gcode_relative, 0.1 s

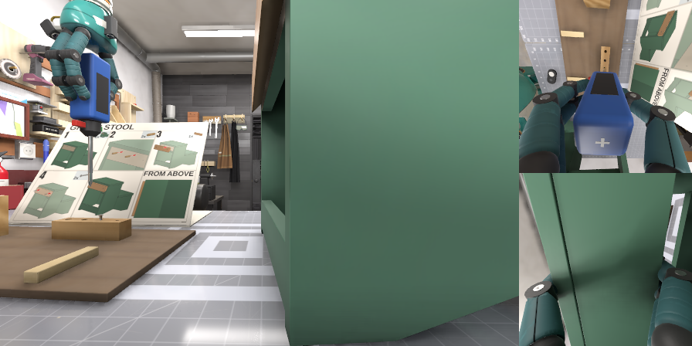R 532 23 1232, -36 93 0, 0 -1 -100, 95, tips 0 -58 149, 12 48 146, -12 60 149. L 404 458 1212, 0 -1 -100, 93 36 0, 35, tips 0 24 145, 12 -28 147, -12 -28 147. Base. Head 25 0. Camera 189 39 1080, 91 42 0, 42 -91 0

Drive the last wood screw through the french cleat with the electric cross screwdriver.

T1 G91 G1 X0.0 Y0.0 Z0.0 A0.0 B0.0 C0.0 S79.8
T2 G91 G1 X1.7 Y-3.0 Z-5.0 A0.0 B0.0 C0.0 S20.4
